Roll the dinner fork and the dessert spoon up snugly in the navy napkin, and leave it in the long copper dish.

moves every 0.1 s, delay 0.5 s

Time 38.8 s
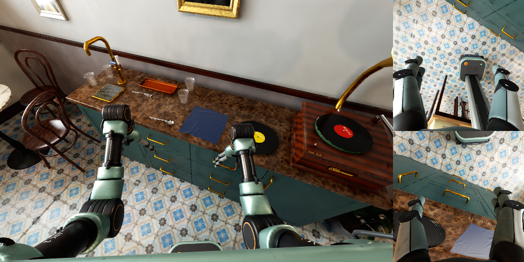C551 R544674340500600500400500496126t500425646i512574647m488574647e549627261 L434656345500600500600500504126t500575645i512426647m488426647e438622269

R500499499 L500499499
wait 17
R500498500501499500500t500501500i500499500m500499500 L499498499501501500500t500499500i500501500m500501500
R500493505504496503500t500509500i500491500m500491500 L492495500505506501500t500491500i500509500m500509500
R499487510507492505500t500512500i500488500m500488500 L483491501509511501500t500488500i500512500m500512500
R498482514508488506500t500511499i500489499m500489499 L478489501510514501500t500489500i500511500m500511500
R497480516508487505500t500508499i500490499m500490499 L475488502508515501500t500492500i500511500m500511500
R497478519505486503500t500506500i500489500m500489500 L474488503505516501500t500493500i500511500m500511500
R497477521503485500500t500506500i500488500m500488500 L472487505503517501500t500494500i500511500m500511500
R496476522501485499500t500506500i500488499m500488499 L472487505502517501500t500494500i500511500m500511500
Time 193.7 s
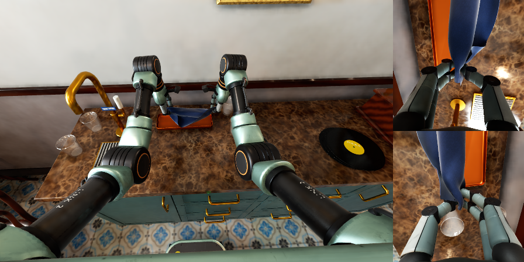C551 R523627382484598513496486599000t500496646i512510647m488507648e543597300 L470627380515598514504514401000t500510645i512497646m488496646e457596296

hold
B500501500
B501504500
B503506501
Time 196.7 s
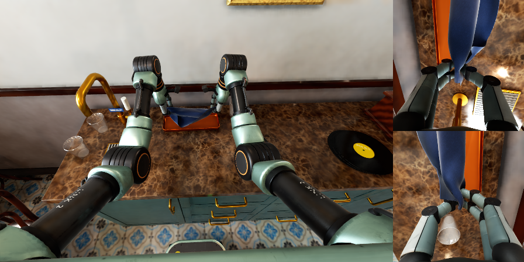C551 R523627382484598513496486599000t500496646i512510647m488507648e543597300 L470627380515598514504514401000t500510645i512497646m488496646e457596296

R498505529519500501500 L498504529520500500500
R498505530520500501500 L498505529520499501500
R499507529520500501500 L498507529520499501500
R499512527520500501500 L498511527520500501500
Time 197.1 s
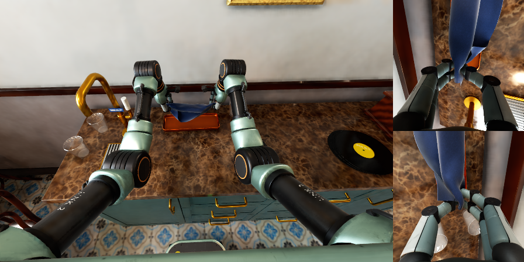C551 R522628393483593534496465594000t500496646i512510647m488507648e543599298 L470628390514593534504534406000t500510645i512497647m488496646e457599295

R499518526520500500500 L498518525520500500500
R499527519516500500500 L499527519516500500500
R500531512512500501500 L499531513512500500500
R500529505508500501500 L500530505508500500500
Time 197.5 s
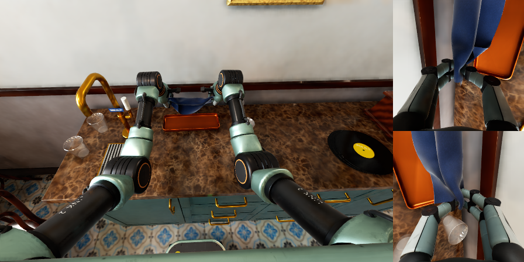C551 R521630406482580558497441581000t500496646i512510647m488507648e543602296 L469630404512580559504559419000t500510645i512497647m488496646e457602292

R500521500 L500522500
R500511498 L500511497
hold
R501499498 L500499498
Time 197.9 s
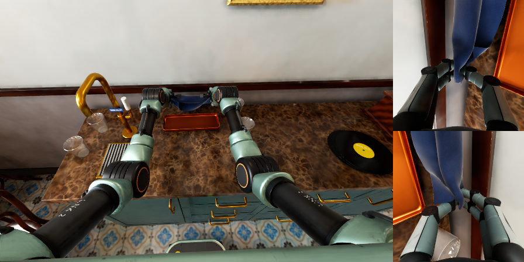C551 R521639417481563575497423564000t500496646i512510647m488507648e544605294 L468639415512563576503577436000t500509645i512497647m488496646e455605290

hold
hold
hold
hold
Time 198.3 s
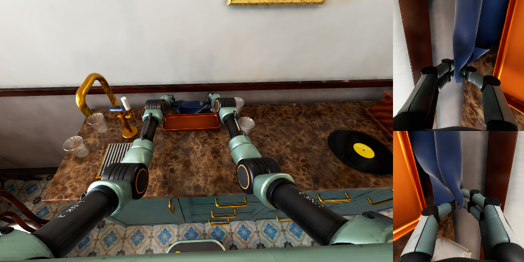C551 R520647418481559578498420560000t500496646i512510647m488507648e545606293 L468647415512559579503580440000t500509645i512497647m488496646e455606289

hold
hold
hold
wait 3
R500500493 L500500493
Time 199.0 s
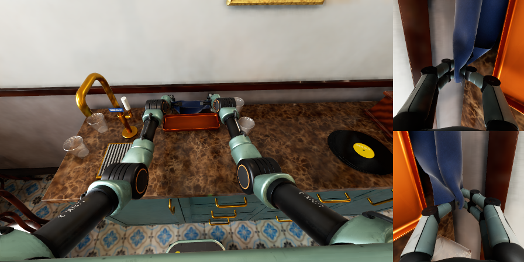C551 R521647418481559578498420560000t500496646i512510647m488507648e545606293 L468647416512560579503580440000t500509645i512497647m488496646e455606289

R500501488 L500502488
R500502484 L501502484
R500500483 L501500483
R501500483498500500500 L501500483499500500500
R501500484497500500500 L501500483497500500500
R500500484496500499500 L501500484496500500500
R500501484495500499500 L500500484495500500500
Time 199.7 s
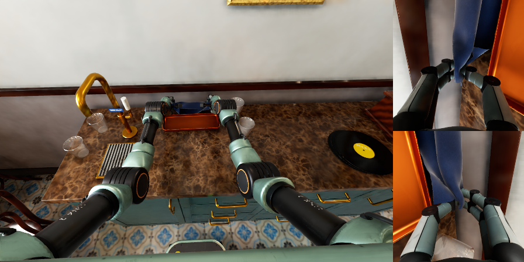C551 R521648415481559578498420560000t500496646i512510647m488507648e545608291 L468648413512560579503580440000t500509645i512497647m488496646e455608287

R501499485494500500500 L500500485494500500500
R501500486494500500500 L500499487494500500500
R501499491496500500500 L501500491495500500500
hold
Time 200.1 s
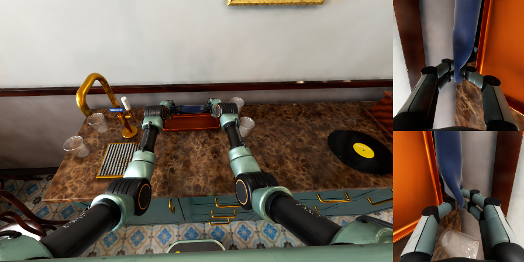C551 R521649409481562576498422563000t500496646i512510647m488507648e544613286 L468648406512562578503578438000t500509645i512497647m488496646e456613281

hold
R500499499
hold
hold
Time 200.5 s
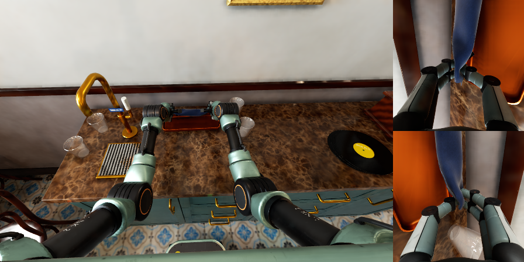C551 R521649403481568571497427569000t500496646i512510647m488507648e543615283 L469649401512568573503573432000t500509645i512497647m488496646e457615279

hold
hold
hold
hold
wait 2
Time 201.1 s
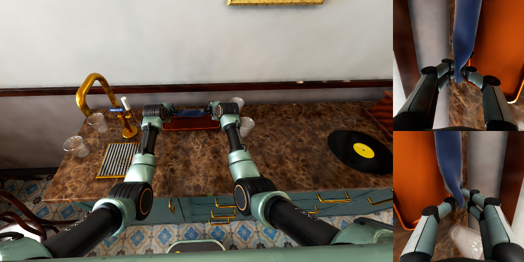C551 R521649403481568571497428569000t500496646i512510647m488507648e543615282 L469649400512569572503572431000t500509645i512497647m488496646e458615279

hold
R500502497494500499500 L500501496494500500500
R500505494487500499500 L500504494488500500500
R500505492484500499500 L500506493484499500500
R500506491484500499500 L500506491484499500500
R501505489484501499500 L500504488484500500500
R501503486484501498500 L500503486484500500500
R501502485486500498500 L501503486486499500500
R500502485487500499500 L501502485487499501500
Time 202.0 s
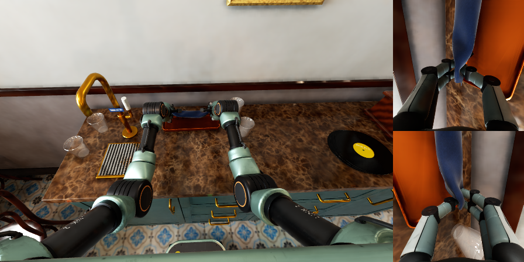C551 R521651402482575564497434575000t500496646i512510647m488507648e543613285 L469650399512574566503566425000t500509645i512497647m488496646e457613281

R500502485489500499500 L501502485489500501500
R500501487491500498500 L501500488491500500500
R500500492494500499500 L500500491494500500500
Rt500509496i500494498m500492497
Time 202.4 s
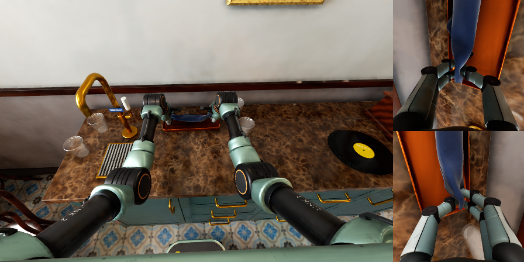C551 R522654397484588545496454588000t500496646i512510647m488507648e544607291 L469654394512588547504547412000t500509645i512497647m488496646e456608287

Rt500507497i500496499m500494498
hold
hold
hold
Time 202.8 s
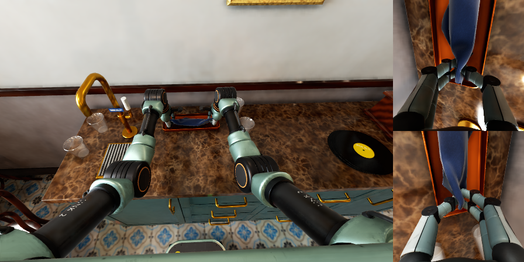C551 R522655391486594531495469595000t500496646i512510647m488507648e543604294 L469655389511594532504531405000t500509645i512497647m488496646e456604290

L500500499
hold
Ri500495498m500493497
Rt500509496i500494498m500492497
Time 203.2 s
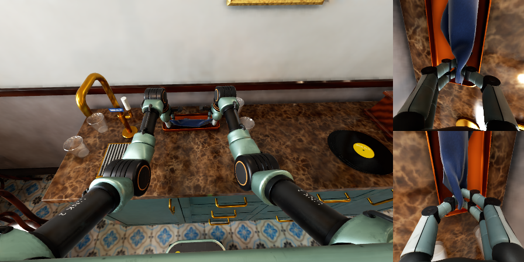C551 R522655391486595528495471596000t500496646i512510647m488508648e544603295 L469655388511595530504529405000t500509645i512497647m488496646e456604291

Rt500510495m500491496 L500499499
Rt500511495i500493497
Rt500512494i500492497m500490495
L500499499
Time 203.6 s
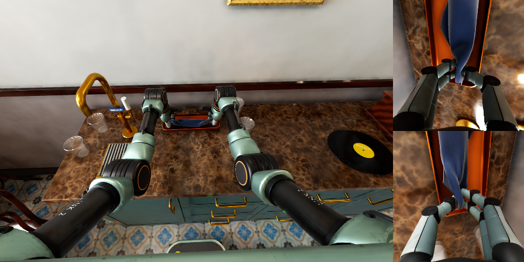C551 R522655391486595528495471595000t500496646i512510647m488508648e544603295 L469655388511595530504530405000t500509645i512497647m488496646e456604291

Rt500513493i500491496m500489495
hold
Ri500491497
Rt500511495i500492498m500490496
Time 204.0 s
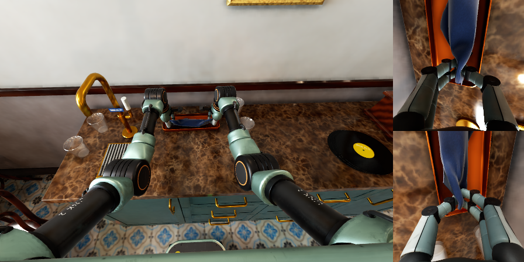C551 R522655391486595528495471595000t500496646i512510647m488507648e544603295 L469655388511595530504530405000t500509645i512497647m488496646e456604291

Rt500512494i500492497
R500501501498500499500i500491497m500489496 L500500501498500500500
R500502504496501499500m500489495 L500502505496500500500
R500503507496501499500 L500503507496500501500
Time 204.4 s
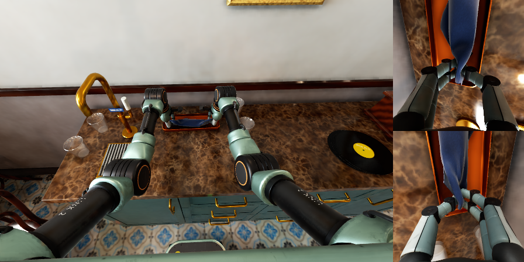C551 R522655391486595528495471595000t500497646i512510646m488507647e544603295 L469655388511595530504530405000t500509645i512497647m488496646e456604291

R500505508496500499500 L500504507496500501500
R500506507497500499500 L500504507
R500508504 L499505506498499500500
R500508501 L499504503t500492496i500507497m500505498
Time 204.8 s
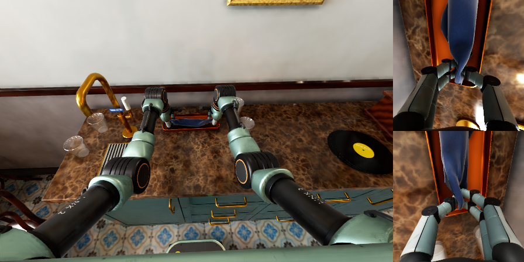C551 R522655392487595527495472596000t500496646i512510647m488507648e544602297 L469656389511595528504528404000t500509645i512497647m488496646e456603292

R500500501500500500500t500510495i500493497m500491496 Lt500492497
Rt500507496i500496498m500493497 Lt500491496m500506498
Rt500507497m500494497 Li500508497
Lt500490495i500509496m500507497
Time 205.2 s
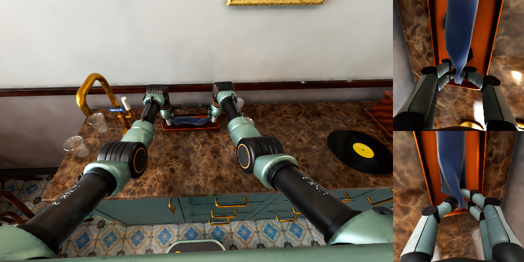C551 R522656395488597523496476597000t500497646i512510647m488507647e544593303 L469657393510597524504523403000t500509645i512497647m488496646e455594299

Lt500489495
hold
L500498497
hold
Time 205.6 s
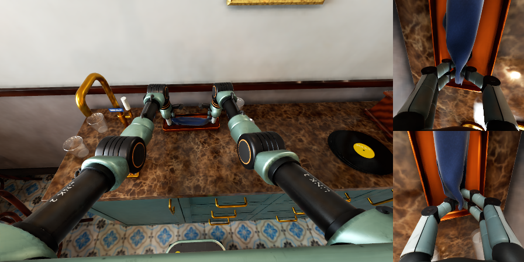C551 R522658395488597522496477597000t500496646i512510646m488507647e545590304 L469658393510597523505522403000t500509645i512497647m488496646e454590301

R500498497
hold
hold
hold
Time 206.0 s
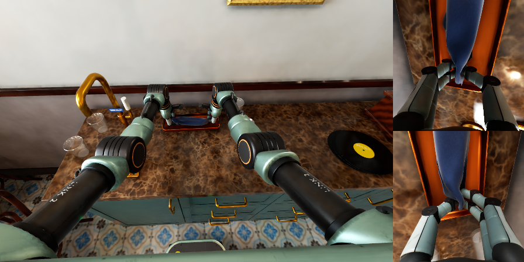C551 R522658395488597522496477597000t500496646i512511646m488508647e545590304 L469658393510597523505522403000t500509645i512497647m488496646e454590300

hold
hold
hold
hold
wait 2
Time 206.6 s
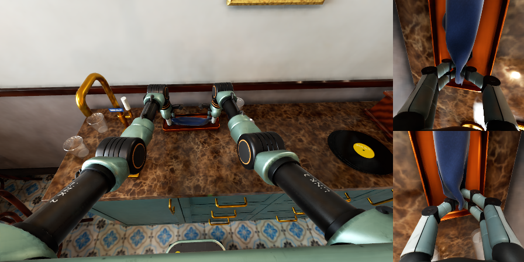C551 R522658395488597522496477597000t500497646i512511647m488508647e545590304 L469658393510597523505522403000t500509645i512497647m488496646e454591300

Rt500506497i500496499m500494498 Lt500490495i500508496
Rt500499499i500500499m500499499 Lt500496497i500501498m500500498
Rt500486500i500509500m500510500 Lt500508499i500487500m500487500
Rt500479499i500515500m500517499 Lt500517500i500480500m500479501
Rt500480500m500517500 Lt500518501i500479500m500480501
Lt500511501
Rm500505500 Li500494500
L500499497
Rt500498500i500501500
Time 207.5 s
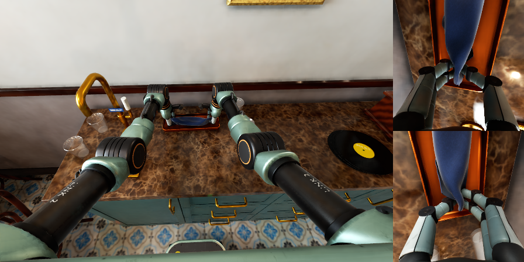C551 R521658395488597522496477597007t500489646i512515646m488512647e545590304 L469658393510597523505522403005t500513644i512491646m488490645e454591300

Lt500502500
hold
hold
Lt500502501
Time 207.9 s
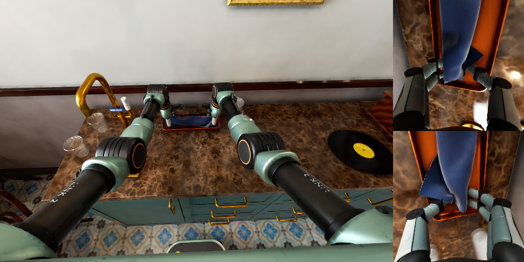C551 R521658395488597522496477597034t500474646i512525647m488525647e545590304 L469658393510597523505523403035t500526645i512474646m488474646e454591300

hold
R501499497
Rt500499500
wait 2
R505495498t500491500i500507500m500507500 L495496498t500511500i500493500m500493500
R510491498t500489500 L490491497t500512500
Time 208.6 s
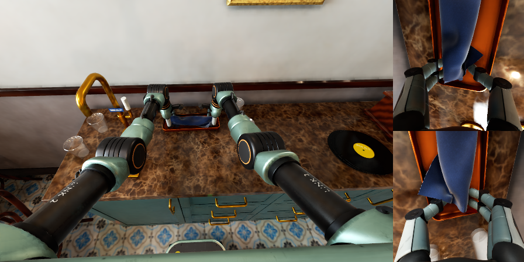C551 R522658395488597522496477597036t500473645i512526647m488526647e545590304 L469658393510597523505522403036t500527645i512474646m488474646e454591300

R514484498501500501500t500493500 L486484497502500500500t500508500
R515478496503500502500t500499500 L485477496503501499500t500501500
R514470492504499502500 L486470491504501498500t500498500
R513466487503499503500t500502500 L488465486504501497500
R512464482502499503500 L490464481502501497500t500498500
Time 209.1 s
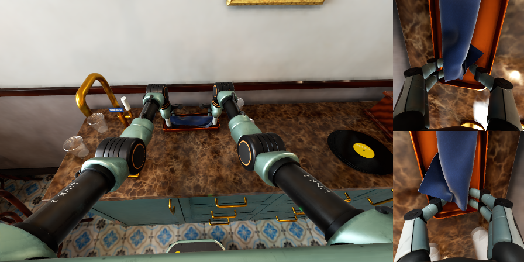C551 R523657395488597522496477597043t500468645i512529647m488529647e545591304 L468657393510597523505522403044t500532646i512471646m488471646e454591300

R510467479 L492467479500501498500
R508471480500499502500 L494471479500500498500
R506476483 L495476483
R504486489499500501500 L497486490
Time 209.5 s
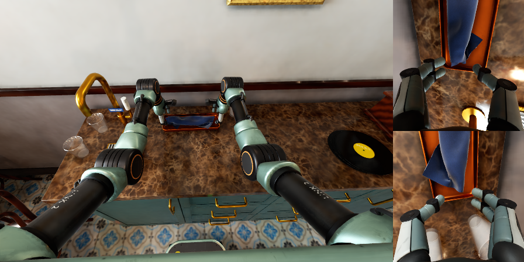C551 R529647393485595526496473596050t500465645i512533647m488533647e548598300 L462647390512596527504527404051t500536646i512467646m488467646e452598296

L499495496
hold
R500499500
hold
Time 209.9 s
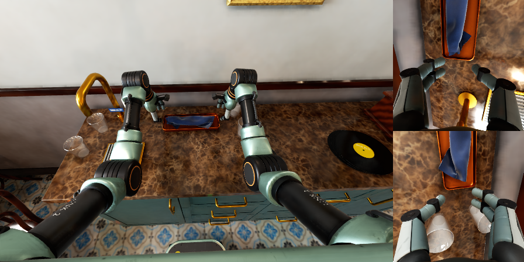C551 R533633385482594527495471596050t500466645i512533647m488533647e550606295 L459633382515595529505528404050t500534646i512467646m488467646e450606290

hold
R500498499
hold
R500499500
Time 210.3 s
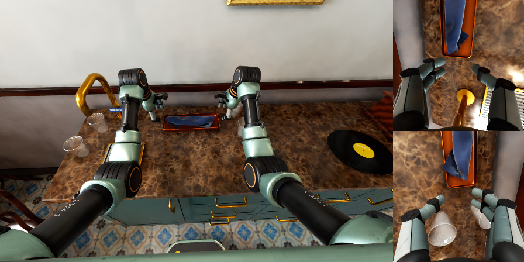C551 R533632384481595527496472596050t500466645i512533647m488533647e551606294 L458632381515595528505528404050t500534646i512467646m488467646e450606290

hold
hold
hold
hold
hold
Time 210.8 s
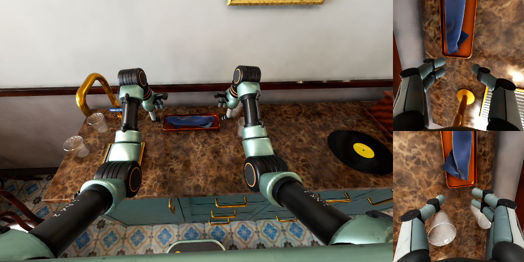C551 R533632384481595527496472596050t500466645i512533647m488533647e551606295 L458632381515595528505528404050t500534646i512467646m488467646e450606290

hold
hold
hold
hold
